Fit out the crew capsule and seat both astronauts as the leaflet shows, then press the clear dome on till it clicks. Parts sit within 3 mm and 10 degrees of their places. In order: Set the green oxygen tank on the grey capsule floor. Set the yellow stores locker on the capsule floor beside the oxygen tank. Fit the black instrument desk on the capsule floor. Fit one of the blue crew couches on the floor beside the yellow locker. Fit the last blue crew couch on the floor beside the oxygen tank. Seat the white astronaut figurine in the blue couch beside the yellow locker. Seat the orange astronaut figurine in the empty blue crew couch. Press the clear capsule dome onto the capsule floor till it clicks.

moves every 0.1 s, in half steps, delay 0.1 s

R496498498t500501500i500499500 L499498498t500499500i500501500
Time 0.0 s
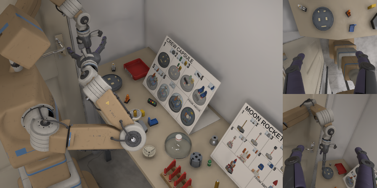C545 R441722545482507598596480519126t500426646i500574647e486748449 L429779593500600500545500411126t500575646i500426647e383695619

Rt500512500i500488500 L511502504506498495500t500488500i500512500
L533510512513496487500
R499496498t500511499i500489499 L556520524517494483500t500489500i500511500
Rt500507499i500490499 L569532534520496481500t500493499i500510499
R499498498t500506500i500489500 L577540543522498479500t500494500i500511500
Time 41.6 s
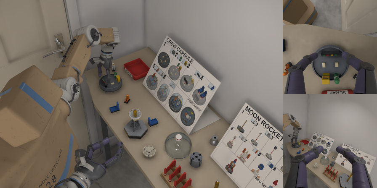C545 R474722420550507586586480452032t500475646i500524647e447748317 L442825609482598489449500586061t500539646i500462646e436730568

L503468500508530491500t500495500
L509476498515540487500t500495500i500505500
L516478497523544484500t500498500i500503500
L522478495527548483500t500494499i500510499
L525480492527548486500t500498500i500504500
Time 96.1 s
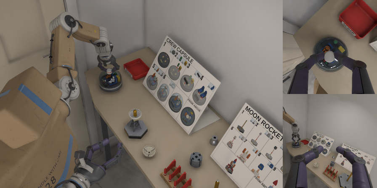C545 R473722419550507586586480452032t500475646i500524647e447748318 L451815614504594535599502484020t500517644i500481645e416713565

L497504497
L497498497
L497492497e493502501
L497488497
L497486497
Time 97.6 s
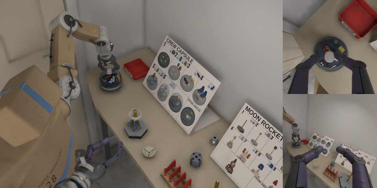C545 R474722420550507586586480452032t500475646i500524647e447748317 L451815614503594533599502483020t500517644i500481645e414713565

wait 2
Lt500477489i500535482
Lt500500501i500501500
Lt500502500i500498500
Lt500504500i500496500
Lt500508500i500493500
Lt500510501i500491501
Lt500511501i500493501
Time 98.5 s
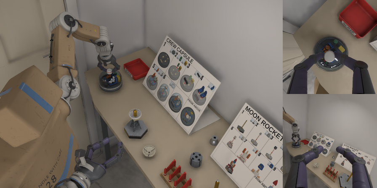C545 R474722420550507586586480452032t500475646i500524647e447748317 L451815614503594533599503483029t500522644i500477645e415713565

Lt500505501
L496490498
L496478498
L497462500
L499444498
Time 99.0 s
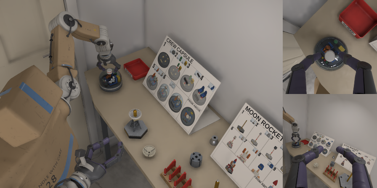C545 R474722420550507586586480452032t500475646i500524647e447748317 L451814614503594533599502483044t500531646i500470646e414712565

L499428498t500512500i500487500
L499418498t500513500
L496418498
L496418498i500495500
L497428500
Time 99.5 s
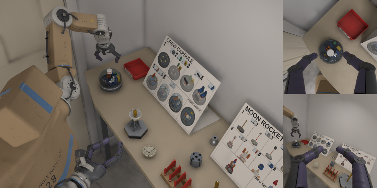C545 R474722420550507586586480452032t500475646i500524647e447748317 L451798614503594534599502483065t500541646i500460646e411702560

L499442498
L499460498
hold
L497494500
hold
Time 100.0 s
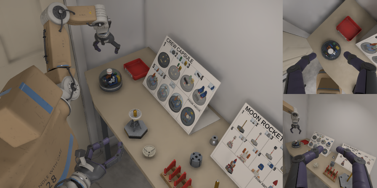C545 R474722420550507586586480452032t500475646i500524647e447748317 L451783614503594533599502483070t500544646i500457646e411696555

hold
hold
hold
hold
hold
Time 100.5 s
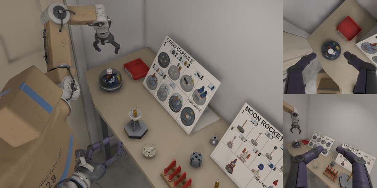C545 R474722420550507586586480452032t500475646i500524647e447748317 L451783614503594533599503483070t500544646i500457646e411696555

hold
hold
hold
hold
hold
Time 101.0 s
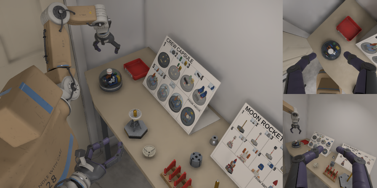C545 R474722420550507586586480452032t500475646i500524647e447748317 L451783614503594533599503483070t500544646i500457646e411696555

done
